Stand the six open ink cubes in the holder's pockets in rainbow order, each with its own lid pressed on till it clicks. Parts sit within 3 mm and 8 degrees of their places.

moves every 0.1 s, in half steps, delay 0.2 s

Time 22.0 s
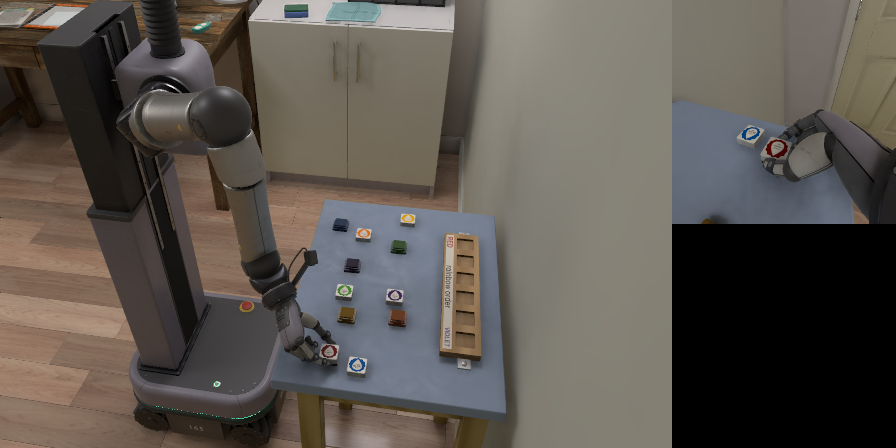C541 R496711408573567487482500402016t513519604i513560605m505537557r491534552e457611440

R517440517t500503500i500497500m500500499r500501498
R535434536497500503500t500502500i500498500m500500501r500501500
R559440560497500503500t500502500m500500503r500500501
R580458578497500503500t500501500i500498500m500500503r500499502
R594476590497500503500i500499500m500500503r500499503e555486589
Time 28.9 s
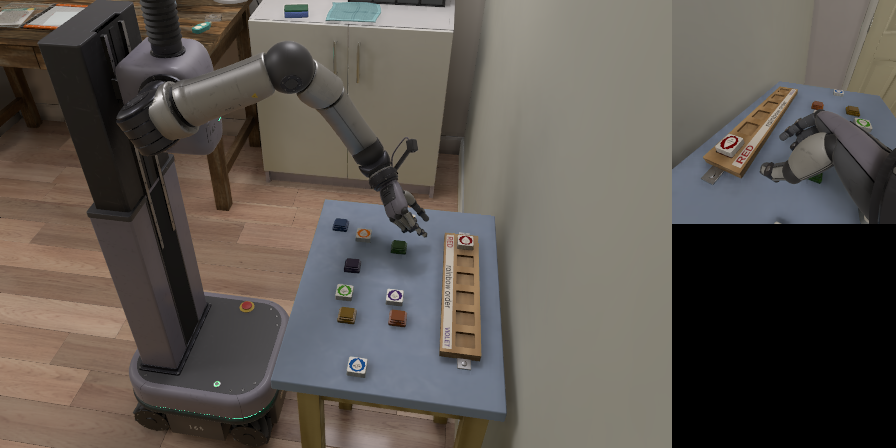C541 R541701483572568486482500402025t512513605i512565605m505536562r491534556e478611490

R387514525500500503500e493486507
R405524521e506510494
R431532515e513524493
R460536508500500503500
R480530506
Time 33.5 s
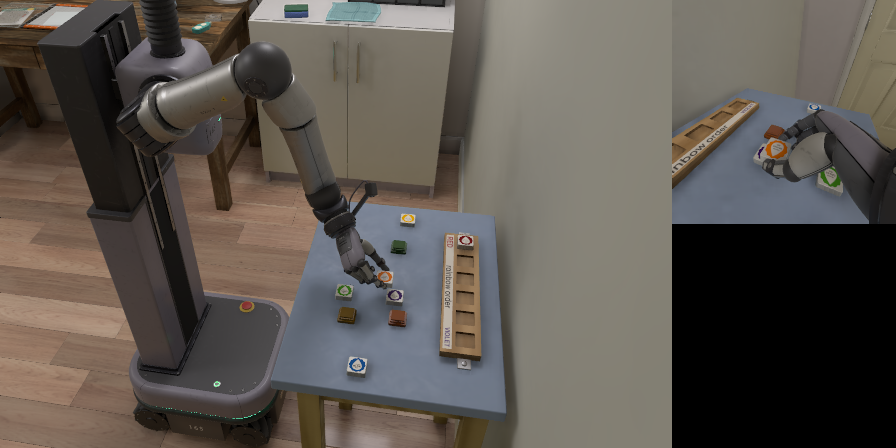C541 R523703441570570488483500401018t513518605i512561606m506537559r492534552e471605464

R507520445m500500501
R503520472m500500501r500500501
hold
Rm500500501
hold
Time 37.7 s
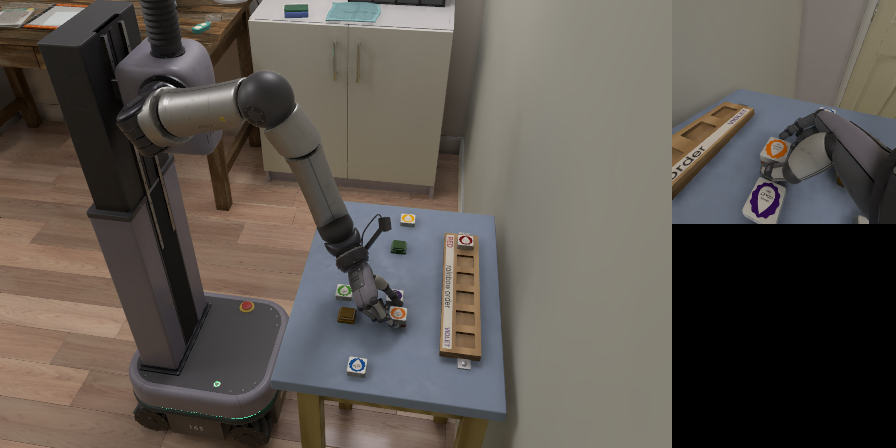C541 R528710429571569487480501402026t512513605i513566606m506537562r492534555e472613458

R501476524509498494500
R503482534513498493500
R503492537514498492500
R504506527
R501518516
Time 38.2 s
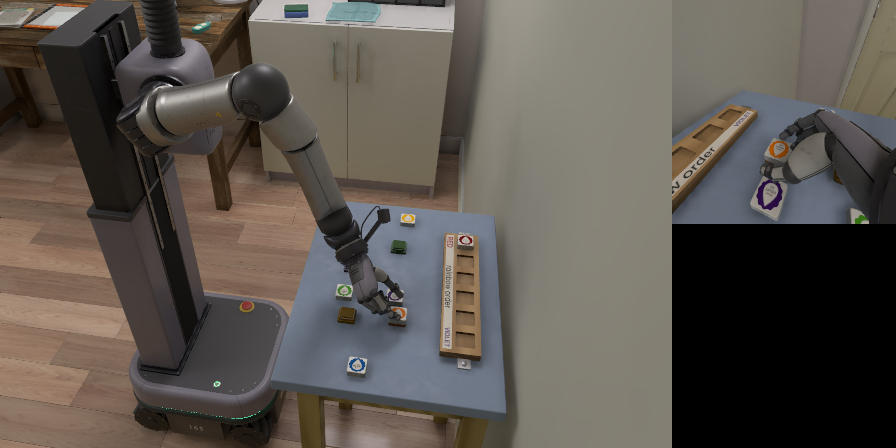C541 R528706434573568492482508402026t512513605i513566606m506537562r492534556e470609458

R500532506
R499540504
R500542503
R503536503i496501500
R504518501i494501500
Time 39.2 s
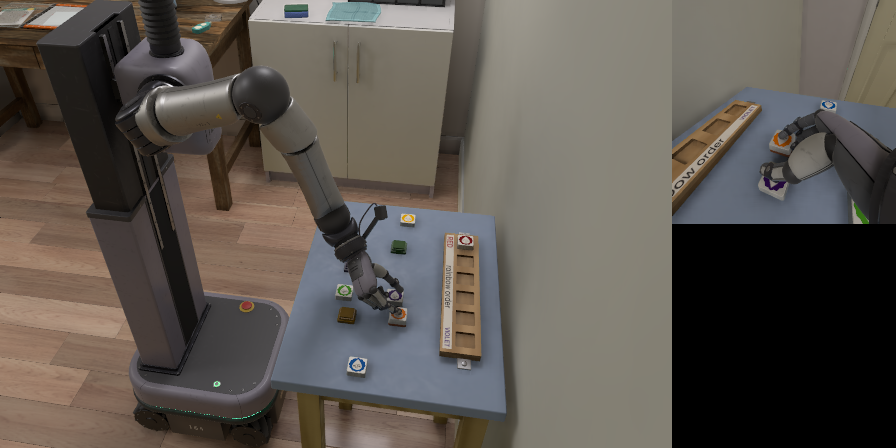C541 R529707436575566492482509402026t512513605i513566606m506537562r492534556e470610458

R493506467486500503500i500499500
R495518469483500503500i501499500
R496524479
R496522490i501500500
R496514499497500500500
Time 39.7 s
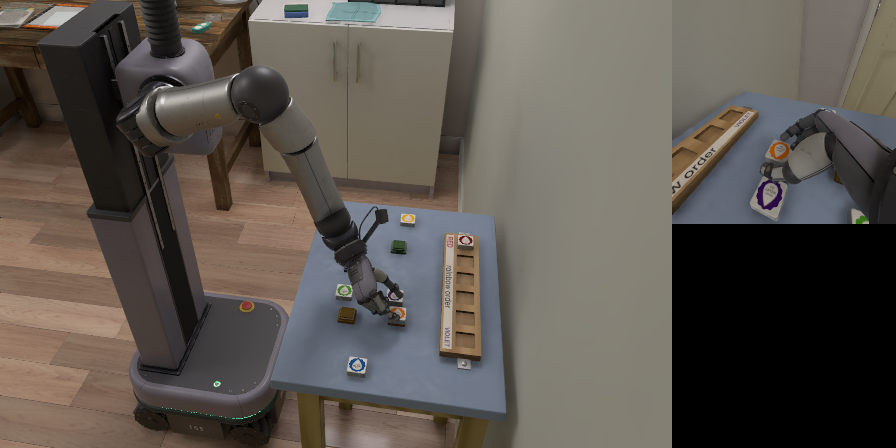C541 R528709430573567487482501402026t512513605i512566605m506537562r492534556e472613457

R499506501
hold
hold
hold
Rt500505500i500496500
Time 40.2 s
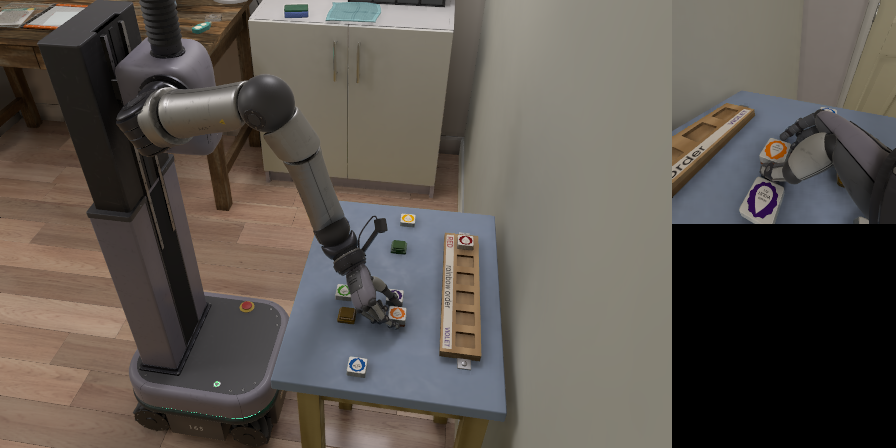C541 R528711429573567487482500402026t512513605i512566605m506537562r492534556e472615457

Rt501506499i501495500r500500499
Rt501517496i502484497m500500498r500500498
Rt500504499i500496499m500500501r500500499
Rt500513497i501488497m500500499r500500499
Rt501518495i502482495m500500497r500500498
Rm500500497
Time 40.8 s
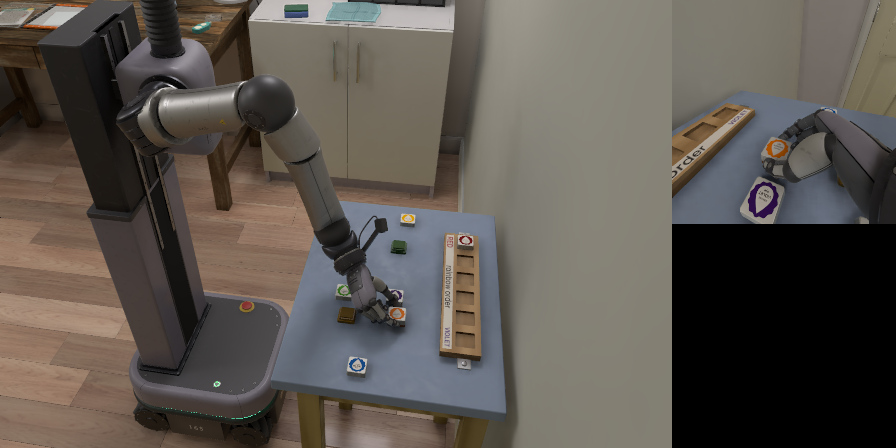C541 R528711429573567487482500402017t513519604i513560605m506537562r492534554e472615457

Rt502517496m500500497r500500498
R500494503t501514497i502486497m500500497r500500498
R500484503t501511498i502489498r500500498
R501470504501500501500t501508499i501493499m500500497r500500498
R508454511t501505499i501495499r500500498
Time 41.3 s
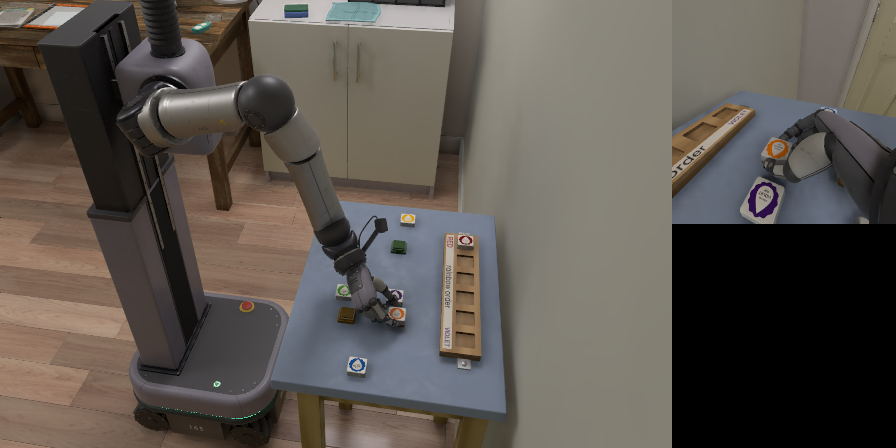C541 R528711429573567487482500402016t513519604i512560605m506537557r492534551e472614457

R521442524504500501500t500503500i500496500m500501498r500501498e489454525
R545444546506500503500t500502500i500497500m500501500r500501499e498462541
R566454564t500502500i500498500m500500502r500501501
R583472578504500504500t500502500i500499500m500499503r500500502
R590484585504500504500t500501500m500499503r500500503
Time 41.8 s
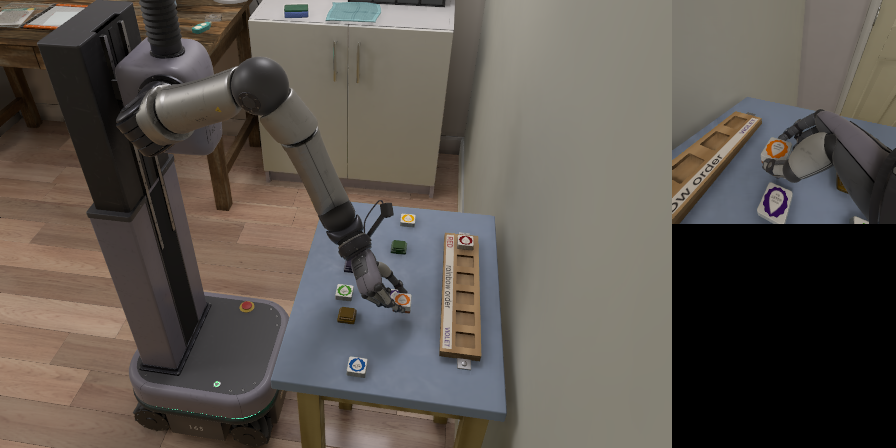C541 R532701434572568488482502402018t513518605i512561605m506537555r492535549e471607463

R593494588506500503500i500499500m500500503
R591498590506500503500i500499500m500500503r500500502
R590502588506500503500r500499502
R586506584506500503500
R576514574506500503500i500499500m500500501
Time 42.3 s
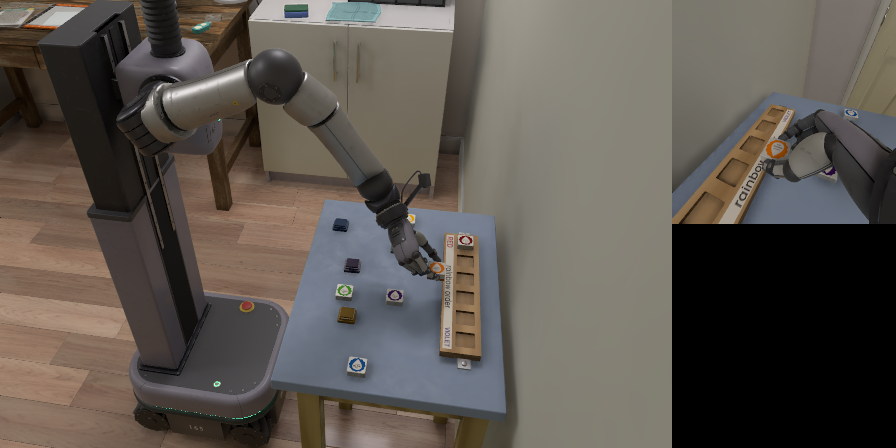C541 R552699451570570490482505402019t512518605i512561606m506537559r492535552e477613474

R562522560r500500501
R539528540504500501500
R521530521t501500500m500500501
R507520510
R501510504
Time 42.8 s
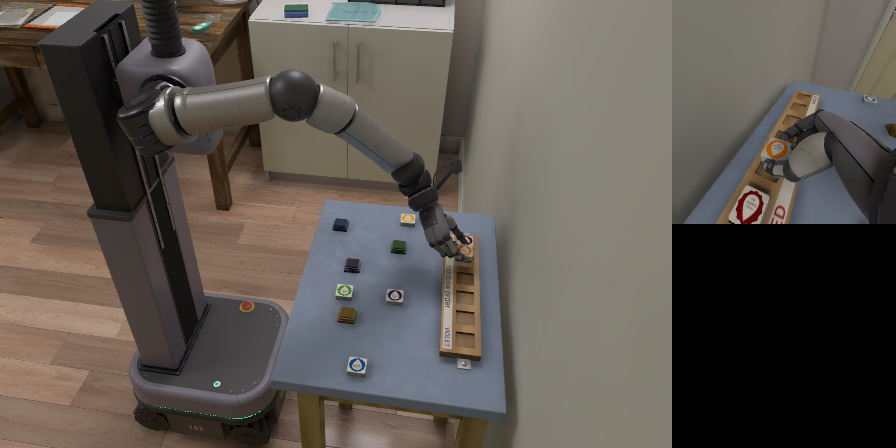C541 R566703464569572493481508402019t512518605i512562606m506536560r492534554e482625479

Rt500501500
hold
hold
hold
hold
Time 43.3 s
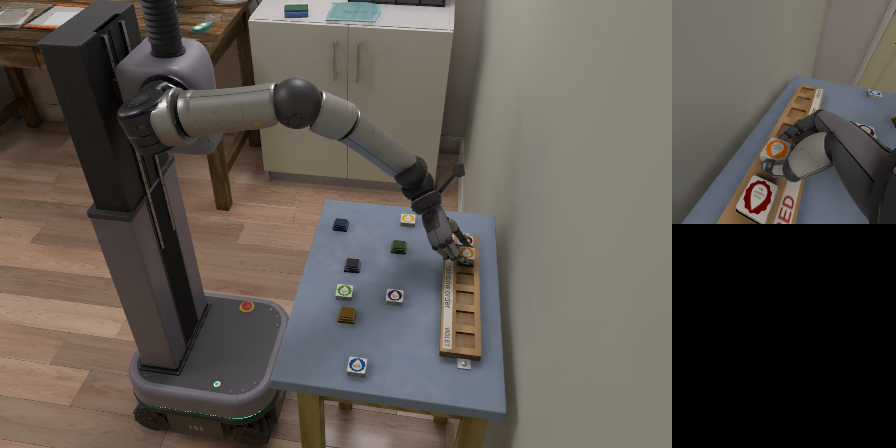C541 R566705465569572493481508402019t513517605i512562606m506536561r492534554e483627480

R497498500
hold
hold
Rt499500500
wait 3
R500498500499500504500
R500500500499498507500
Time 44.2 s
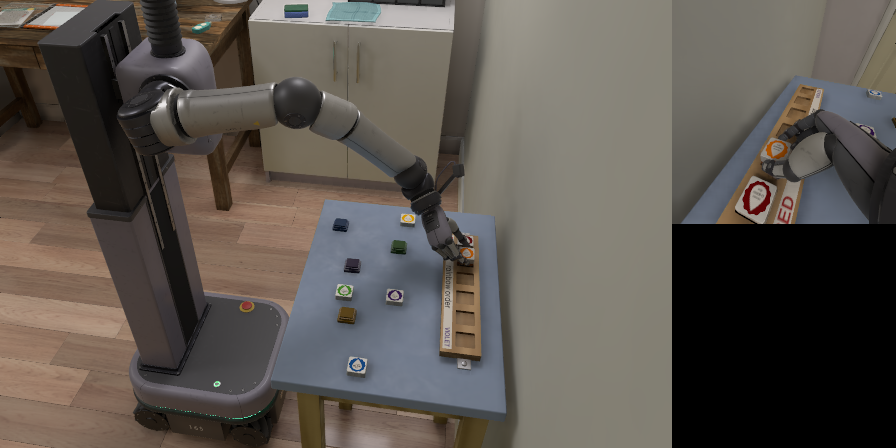C541 R566705465569572493481508402019t512517605i512561606m506536561r492534554e483627480

R499502501499498507500
R499504501
R500504500
R501502499
R501500499
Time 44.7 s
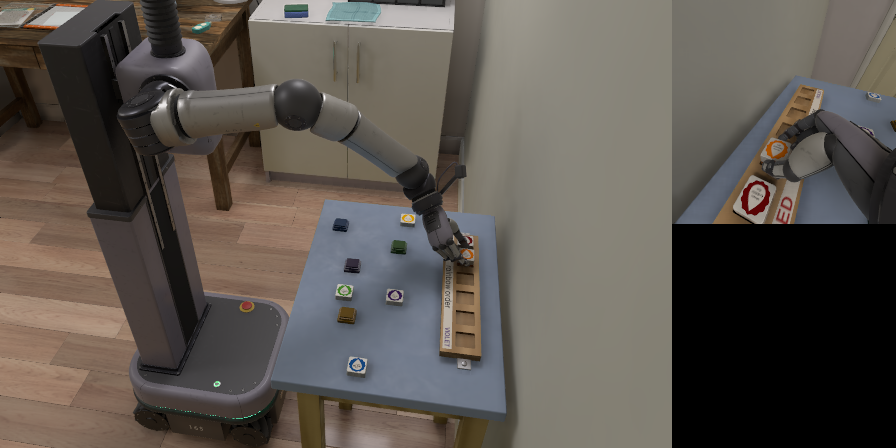C541 R566706465566574493482507402019t512517605i512561606m506536561r492534554e483628479

R500502500497500497500
R497504503492500494500
R496506507485500490500
R496506507485500490500
R496504507489500491500
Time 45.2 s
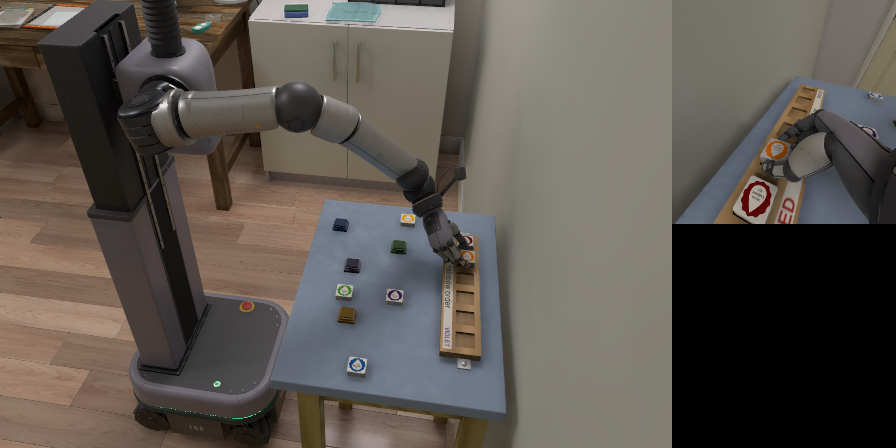C541 R566707465569572489482503402019t512517605i512561606m506536561r492534554e483629481

R497502503
R497500503
hold
hold
Ri500500499
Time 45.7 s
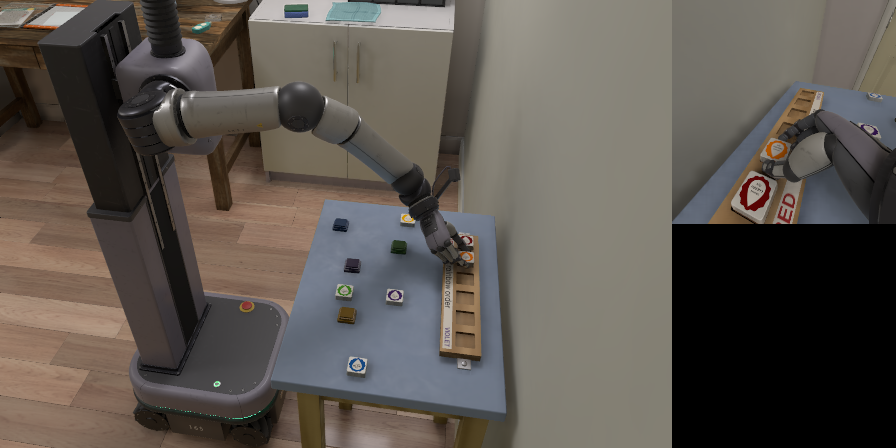C541 R566708465571569487482500402019t512517605i512561606m506536561r492534554e484631483

Rt500499500i500502500m500500501r500500501
Rt500497500i500503500
Ri500503500
hold
hold
hold
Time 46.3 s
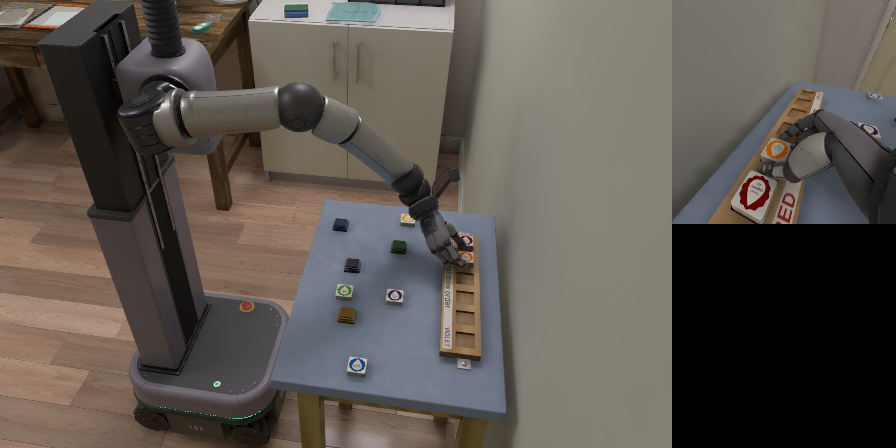C541 R566708465571569487482500402024t512514605i512565605m506536562r492534555e484631483

hold
R499490501
R497480503
R489468514
R474464534
R457468559499500499500
R441478580
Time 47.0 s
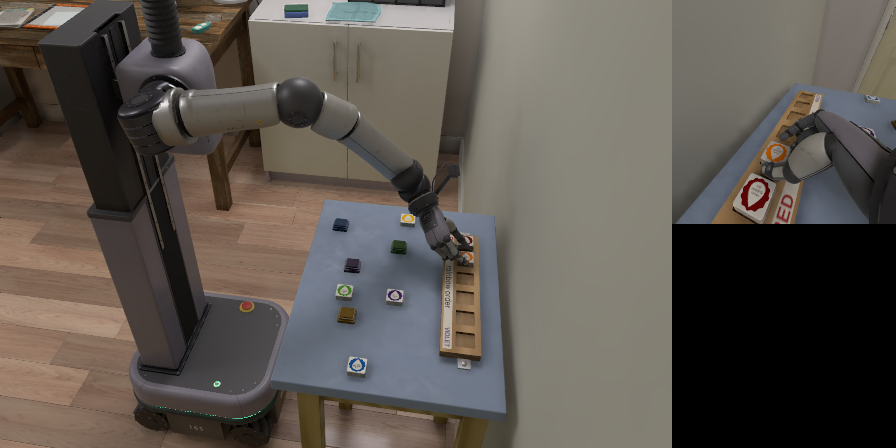C541 R565704467571569487482500402024t512514605i512565605m506536562r492534555e483626484

R432488593
R427494600e490470535
R426498601499498499500e494484523
R426504601500498497500e497494517
R433510594e501506516
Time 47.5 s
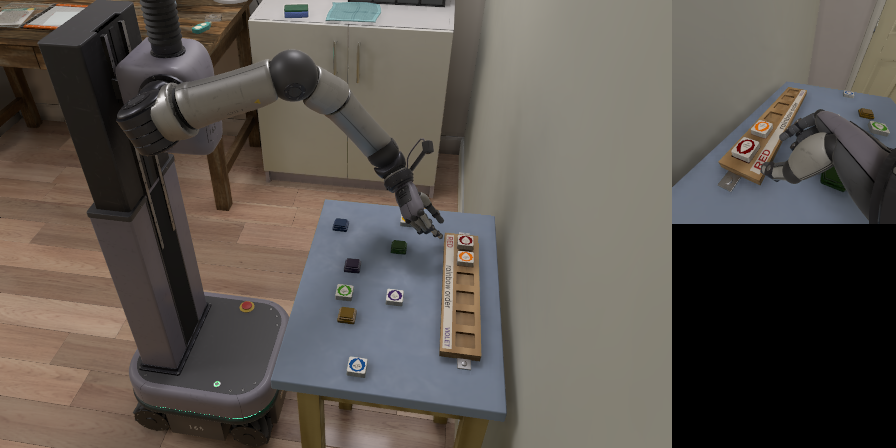C541 R551702485571569487482499402024t512514605i512565605m506536562r492534555e481618491

R443522582e507524513
R457530559e508532509
R474534534e510536504
R487528515e507528499
hold
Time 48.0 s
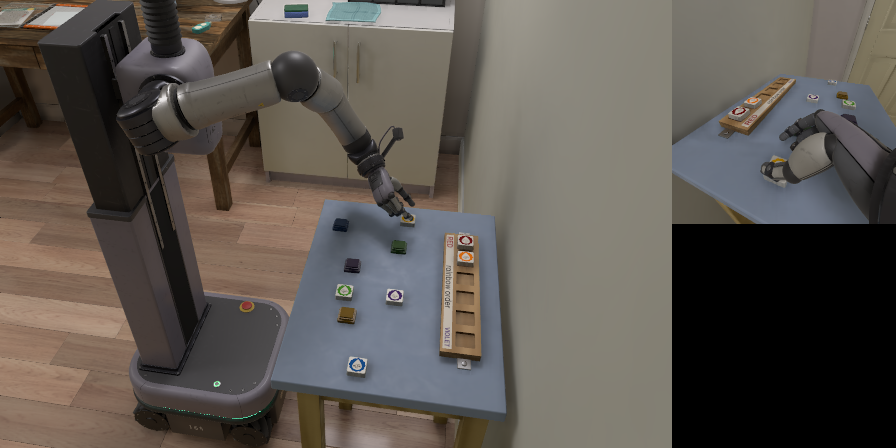C541 R540707501572568487483500401024t512514605i512565605m506536562r492534555e482622493

hold
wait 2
R500506500
R500512500501500499500
R500516500
R500518500
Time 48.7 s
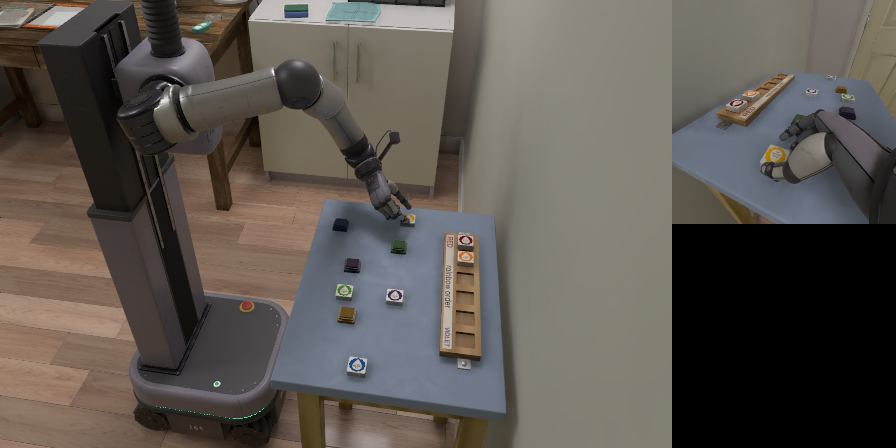C541 R540709501572568487483500401024t512514605i512565605m506536562r492534555e482625493

R500514500
R499512501e503514494
Re503512492
hold
R500500500
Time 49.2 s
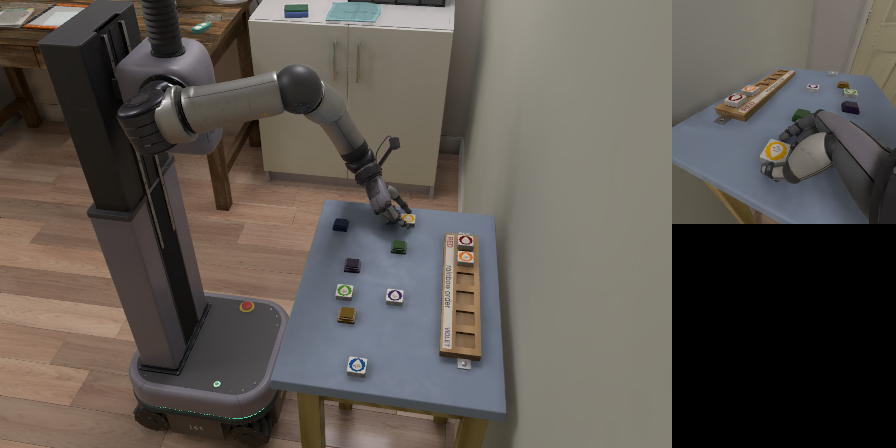C541 R540712502573568488483500401024t512514605i512565605m506536562r492534555e483628493

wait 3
Rt500499499
hold
R500500500
hold
Ri500501500
hold
hold
Rt500501500i500499500
Rt501512499i501489498m500500499r500500499
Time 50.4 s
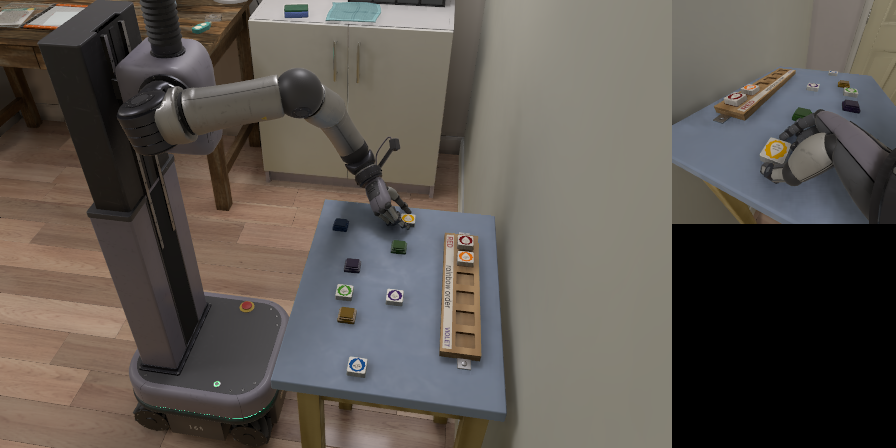C541 R540712501573568488483500401025t512513604i513565605m506536562r492534555e483629492

Rt501518497i502483496m500500497r500500497
Rt501517497i502484497
Rm500500497
Rm500500497r500500498
R499492501t501511498i501489498r500500498
R497478500t500509498i500491498m500500497r500500498
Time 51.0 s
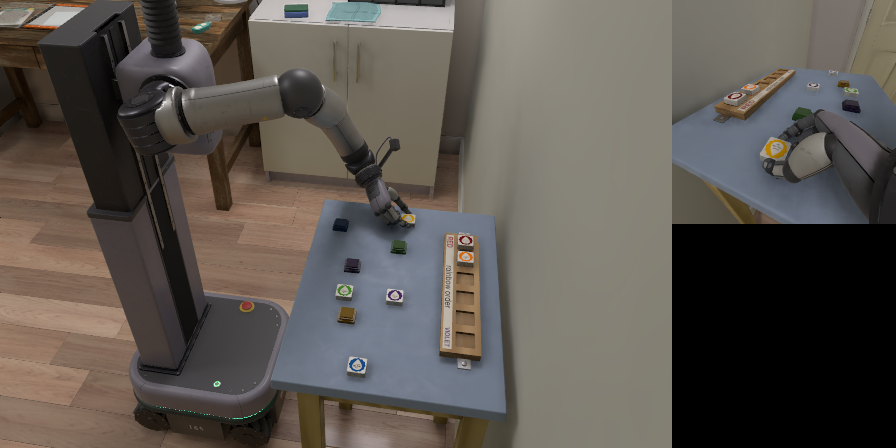C541 R540713501573568488483500401016t513519604i513559605m506536559r492534552e483629492

R493462490t500507499i500494499r500500498
R485448473t500505499i500496499m500500497r500501498
R471450447t500503500i500497500m500501499
R455458421t500502500i500498500m500501500
R444474401m500500502r500500501
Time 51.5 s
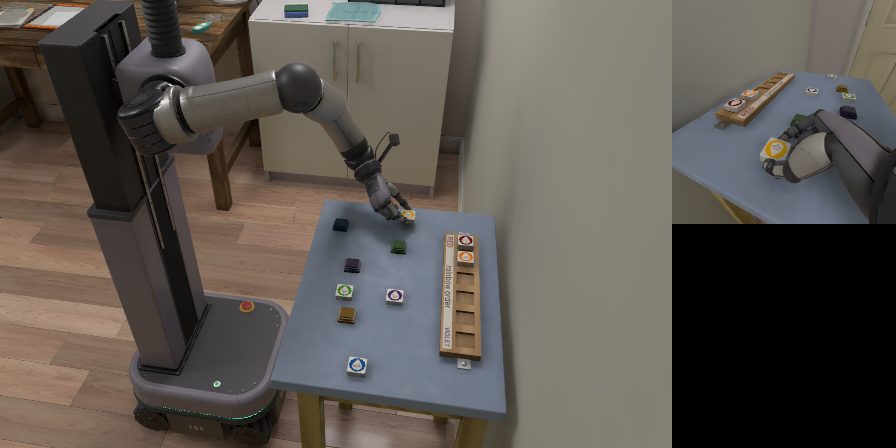C541 R539707499573568488483501401017t513518604i512560605m506536554r492534549e482621488

R437486388t500504499i501495499
R436494386t500504500i501496500m500500502r500500502
R434498385t500503500i501497500m500500502r500500502
R434500385t500502500i500498500m500500502r500500502
R434500385m500500502r500499502
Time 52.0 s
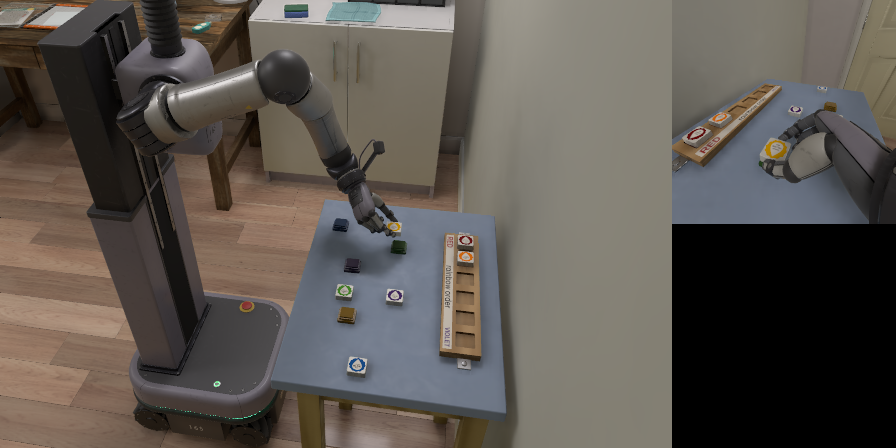C541 R526702475573568488483501401018t513518605i513560606m506537557r492535551e476611473

R434500385m500500502
R436498386t500502500m500500502r500500502
R436500386i500498500
R436500389m500500502
R440506396t500502500r500500501
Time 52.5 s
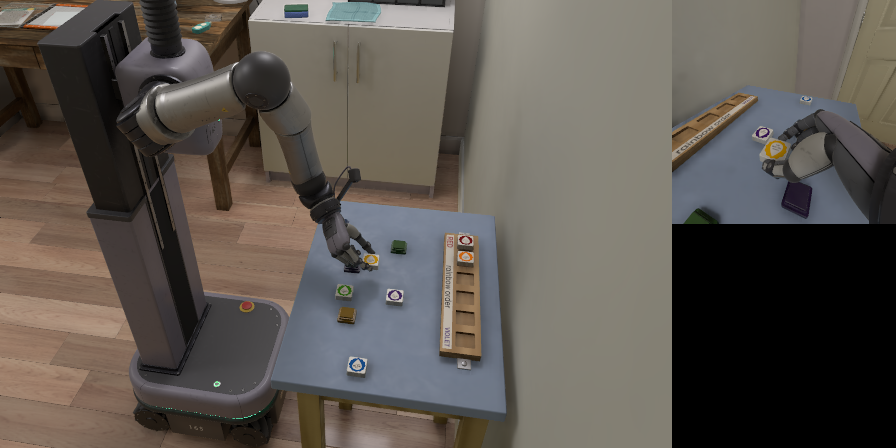C541 R513702453573568488483501401019t512517605i512560606m506537559r492534553e468606458

R447512409i500498499
R459520430500502500500
R473524456
R486522477
hold
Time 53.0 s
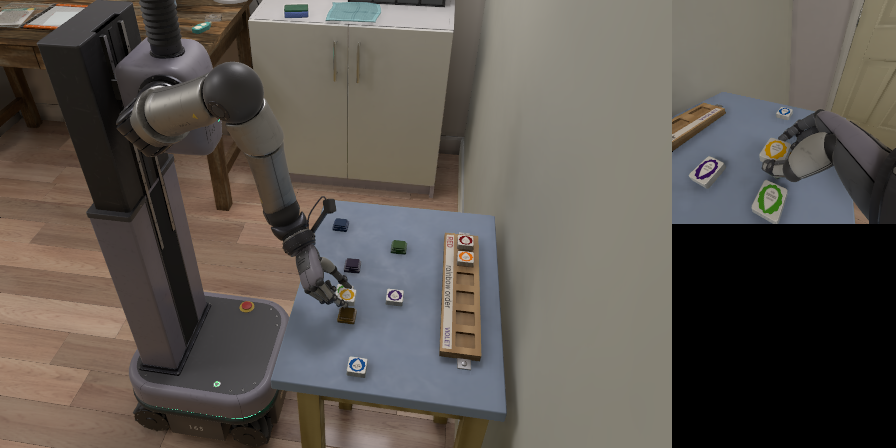C541 R502705433573568488483501401019t512517605i512560605m506537561r492534554e461606447

hold
hold
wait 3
R503498503
hold
hold
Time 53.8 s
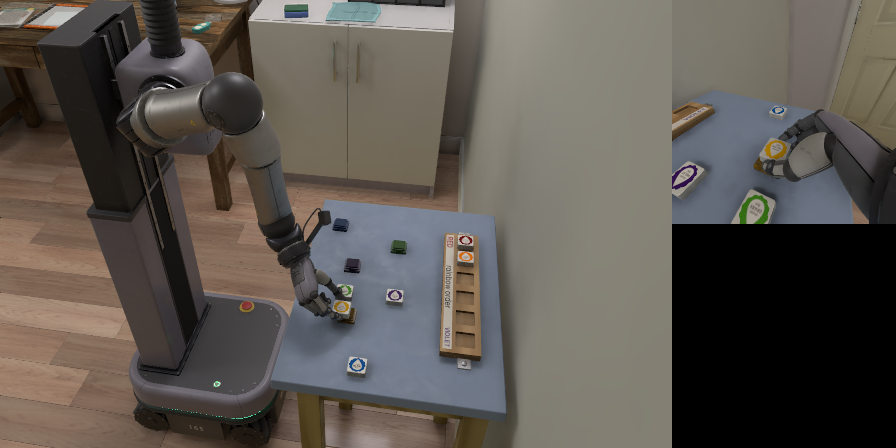C541 R501707431572568488482501402019t512517605i512561605m506537561r492534554e461608446

hold
R508500503500498497500
R516504504500496497500
R516508504
R510510504501498499500
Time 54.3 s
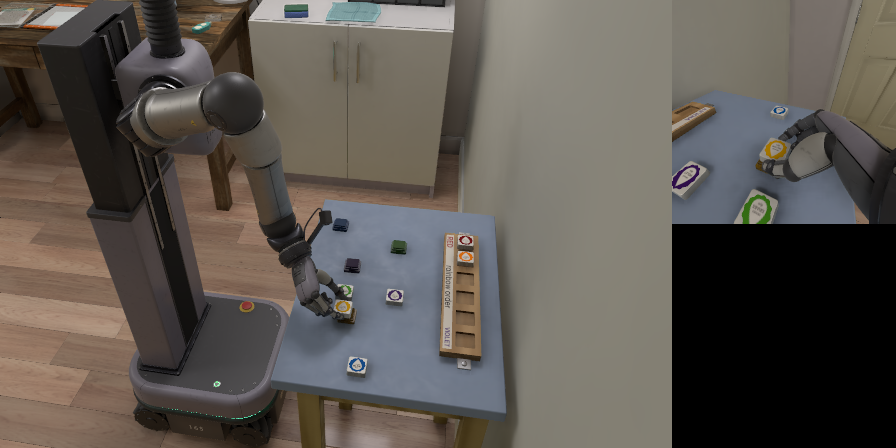C541 R503708431573567488484501401019t512517605i512561605m506537561r492534554e462609446

R504510504
R500508503
R499508501
R499506501
hold
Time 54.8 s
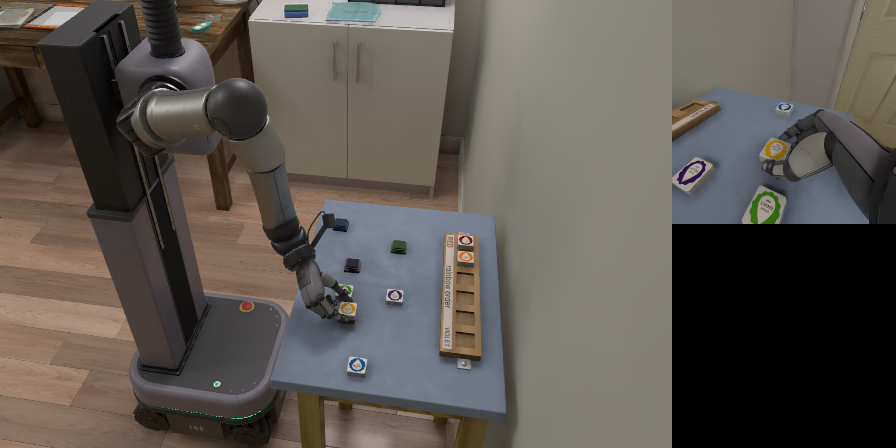C541 R504710431574567489484502401019t512517605i512561605m506537561r492534554e463611446

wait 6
R499500501
hold
hold
R499498501
hold
Rt500501500i500499500
hold
Rt500499500i500501500
Rt500498500i500502500
Rt500496500i500504500
Rt500496500i500504500
hold
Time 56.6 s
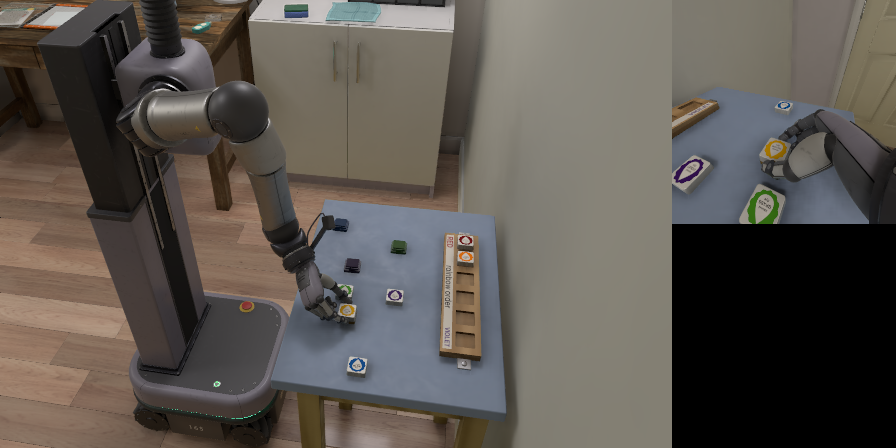C541 R504710431574567489484502401023t512514605i512563605m506537561r492534554e463612446

Rm500500501r500500501
R500496503
R500490503t500500499
R499484504
R501478513504500499500
R503476523510502499500
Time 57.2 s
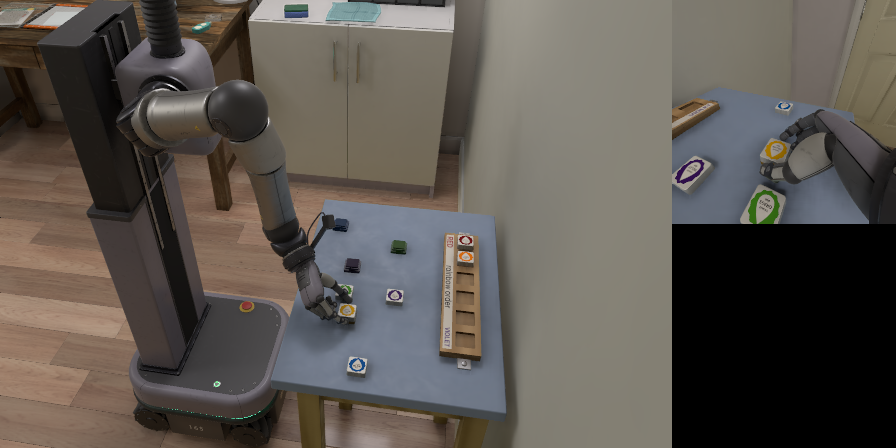C541 R504709431574567489484502401026t512513604i512565605m506537562r492534555e463611446

R505480534513502499500
R505490540513504499500
R505506528510502499500
R503520514
R501532504
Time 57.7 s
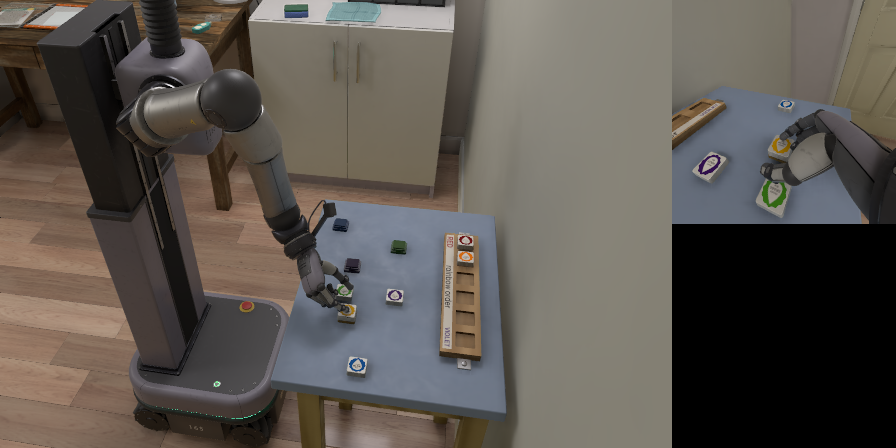C541 R505706437574567493482509402026t512513604i512565605m506537562r492534555e461607446

R500540503
R501540504
hold
R504516501i494503501
R504498501i493503501
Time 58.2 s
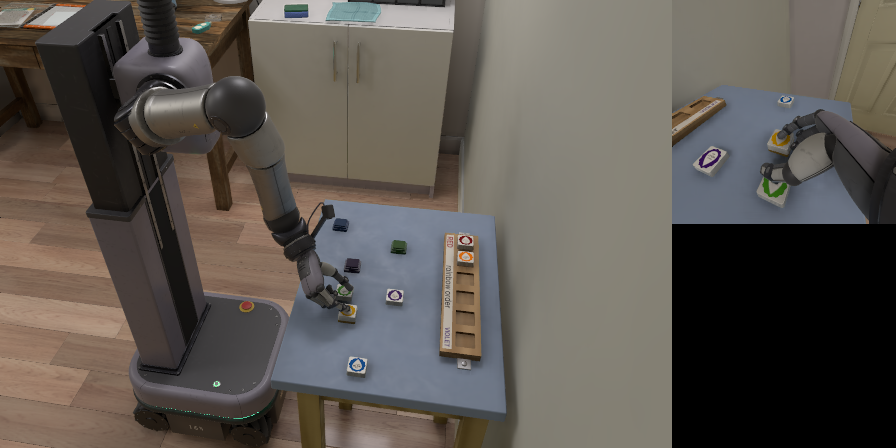C541 R504709438576565491482507402025t512513604i518564605m506537562r492534555e464611446

R504486501i492503501
R503480500506500503500
R499484487499500501500i495502500
R495492475491500503500
R493508467486500503500i500499499
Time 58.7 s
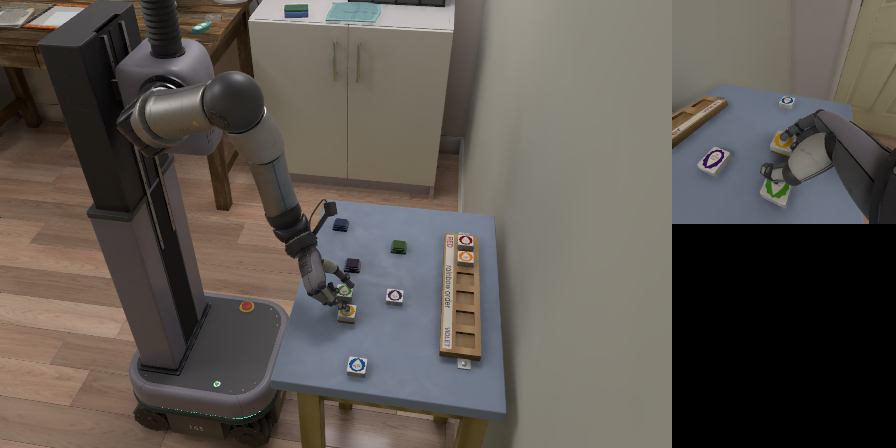C541 R505706437574566493482509402026t512513604i511567606m506537562r492534555e461607446

R495520469484500504500i501499499
R497524480487500501500
R499522490493500501500i501500500
hold
R499506501
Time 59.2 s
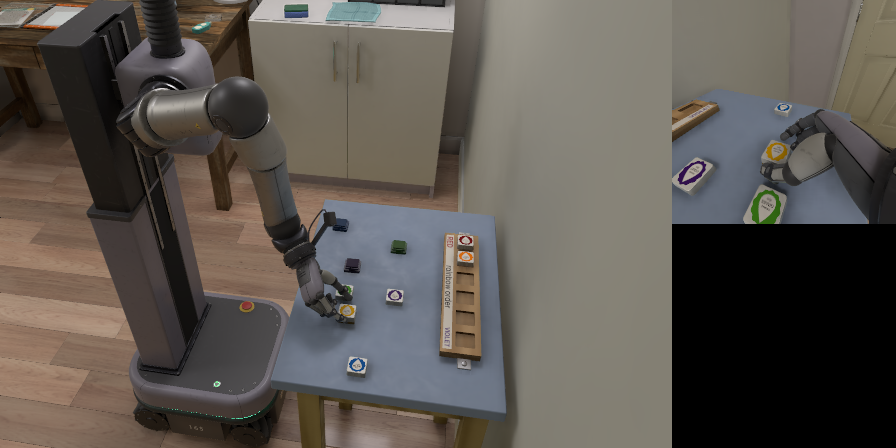C541 R504710431573567487482500402026t512513604i512566605m506537562r492534555e464611446

hold
hold
Rt500504500i500496500
Rt501505500i501495500
Rt501516497i502484497m500500498r500500498
Rt500501500i500497500m499500500r500499500
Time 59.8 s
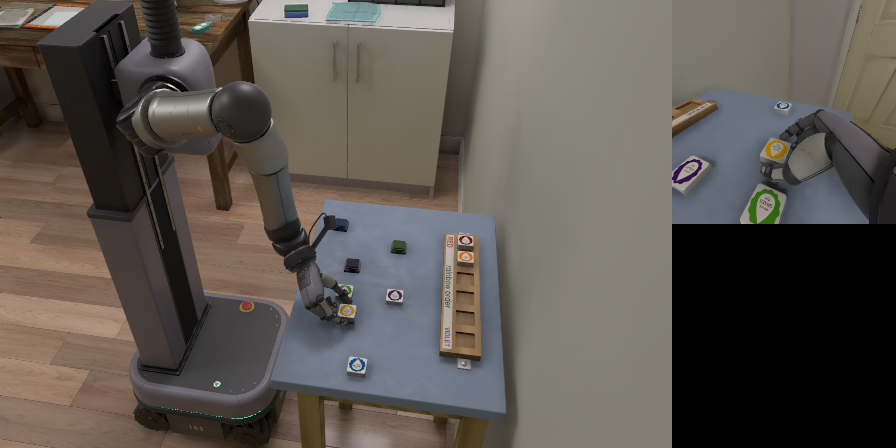C541 R504711431573567487482500402022t513515604i512563605m506537562r492534555e464612446

Rt501512498i502487497m500500499r500500499
Rt502521494i503479493m500500497r500500498
Rt502523494i503478493m500500497
Rt502519495i502482495m500500497r500500498
Rt501516496i501485496m500500497r500500498
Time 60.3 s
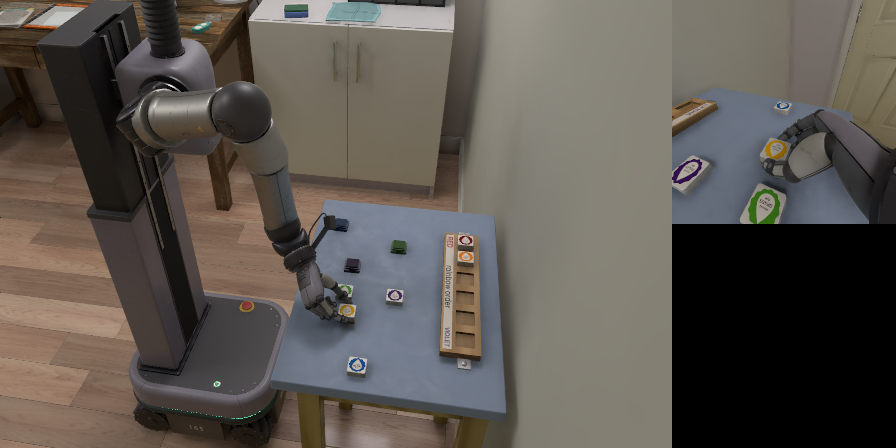C541 R504711431573567487482500402016t513519604i514559605m505537559r492534552e464612446

Rt501511498i501489498r500500498
R499496501t500508499i500492499m500500497r500500498
R500484503t500505499i500494499r500500498
R504468504t500504499i500496499m500501498r500501498
R521446510501500501500t501503500i501497500m500501500r500501499
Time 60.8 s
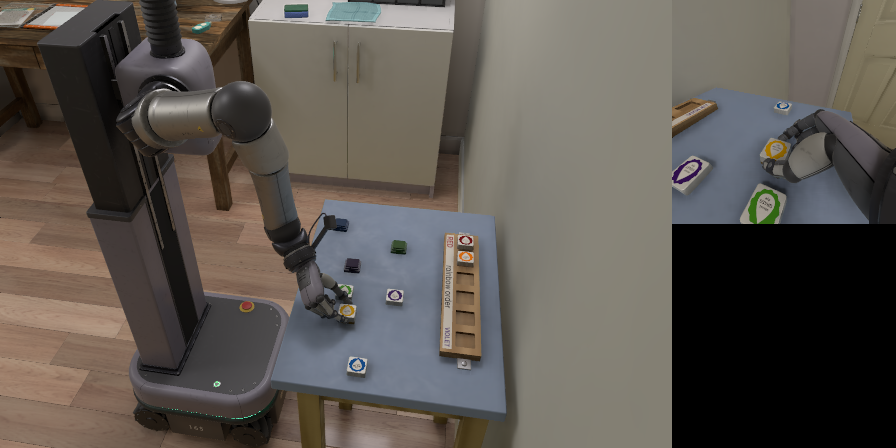C541 R504710431573567487482500402017t513518604i512559605m505537555r492534550e464612446

R545436517503500503500t501502500i501498500m500500502r500501501
R579442529506500503500i500499500m500499503r500500502
R607458537506500503500t500501500m500499504r500499503
R626476545506500503500
R634490548504500504500m500500503r500499502
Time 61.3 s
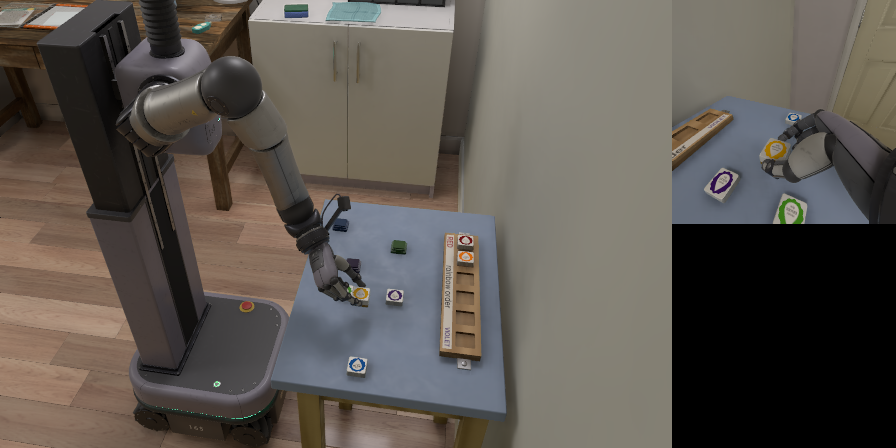C541 R515700435572568488482502402019t513517604i512561606m505537557r492535551e462603452

R635496549504500504500t500501500r500500502
R634498550506500503500i501499500
R634498550i500499500m500500501
R631502548504500501500m500500501r500500501
R619510543504500501500
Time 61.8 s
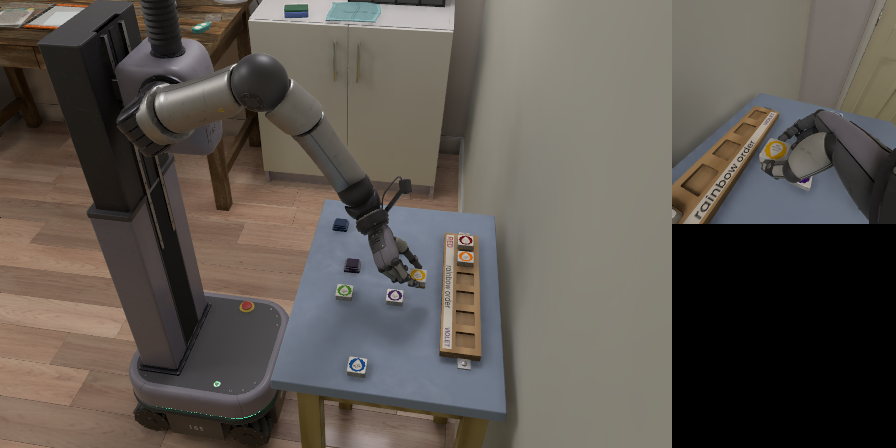C541 R546699446570571491482505402019t513517605i513561606m505536560r492534553e472609462

R600520536506500503500
R568528526m500500501
R540532514
R516522507
R504510501500500500500
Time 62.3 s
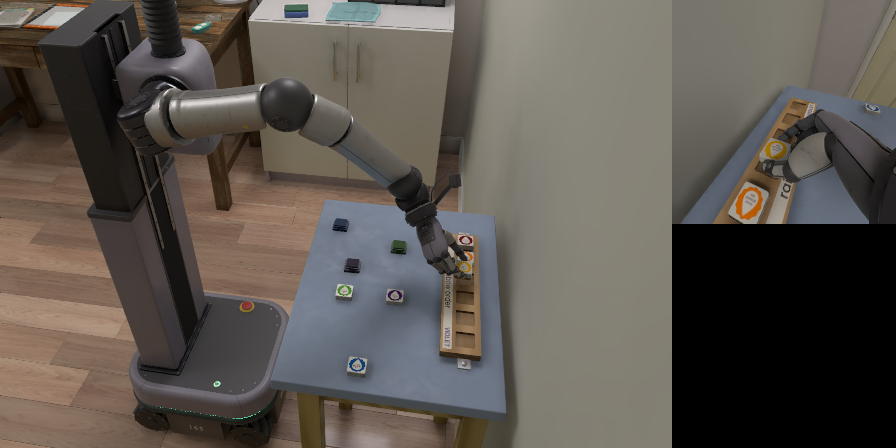C541 R563703452569572493481508402019t513517605i512561606m505536561r492534554e480624469

Rt499500500
hold
hold
Rt500501500
R499498501500498500500
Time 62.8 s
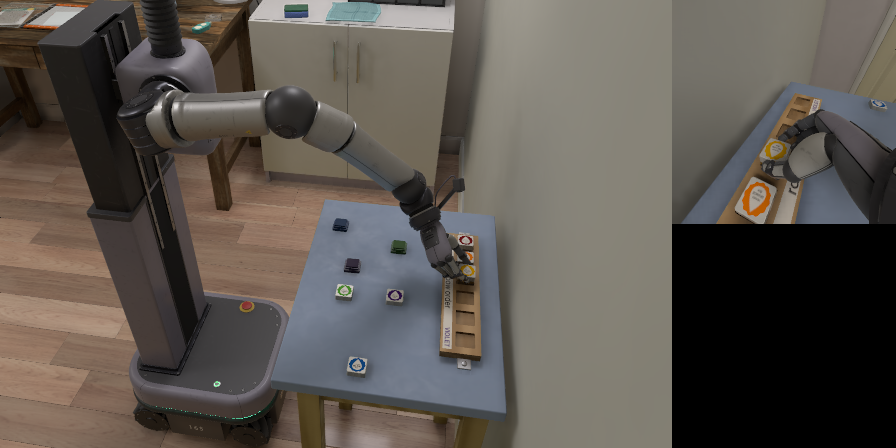C541 R564705452569572493481508402019t512516605i512561606m505536561r492534554e481626470

R497500500
R497502500500496503500
R496504501
R499504501
R500504500500500500500
R501502499
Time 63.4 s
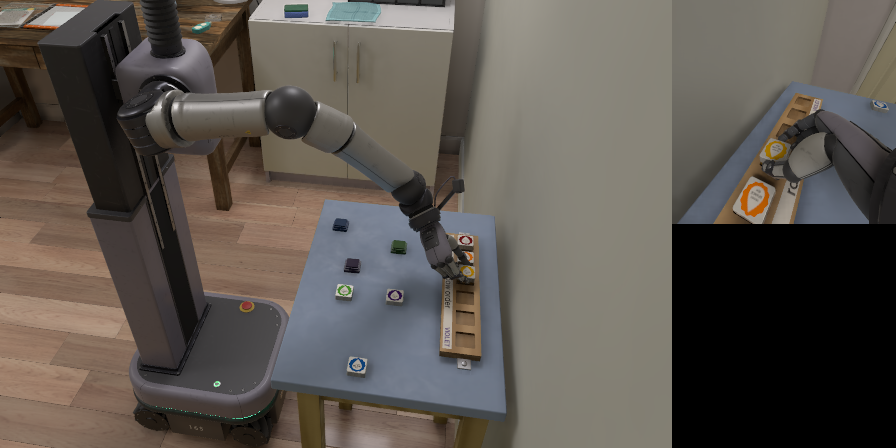C541 R564706452568573494483508402019t512517605i512561606m505536561r492534554e481626469

R500502500499500499500
R499502501494500494500i500499500
R496504504489500491500
R496506507485500490500
R496506507486500491500
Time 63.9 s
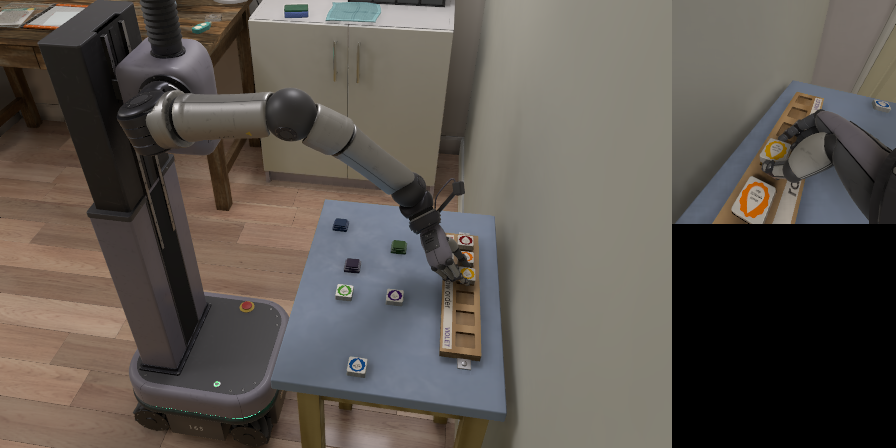C541 R564707452569572493483507402019t512516605i512561606m505536561r492534554e481627470

R497504506490500493500
hold
hold
hold
hold
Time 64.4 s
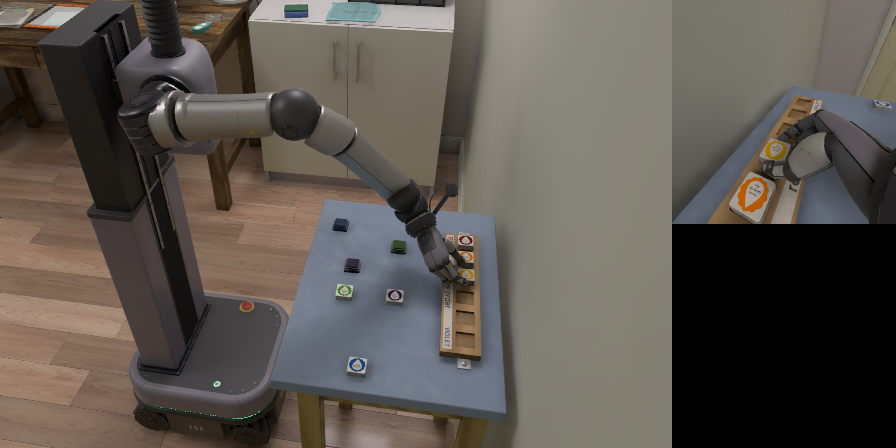C541 R564708452573568488483500401019t512516605i512561606m505536561r492534554e482629473

Rt500501500i500499500
Rt500499500i500501500
Rt500498500i500502500
Rt500496500i500504500
Ri500505500
Rt500498500i500503500r500500501
Rm500500501
R496496501
R496486501
